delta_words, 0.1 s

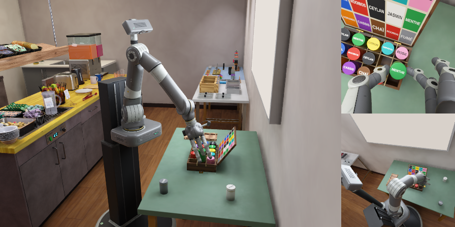R 156 742 1492, 33 94 1, 6 -1 -100, 38, tips 0 -32 176, 30 95 176, 0 29 178, -30 98 175. Base. Camera 864, -1 33 95, 100 3 0

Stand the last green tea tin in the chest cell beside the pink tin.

R down 19 tipaway 0 close 15t500509497i500500500m500485496r500500500 B500500500
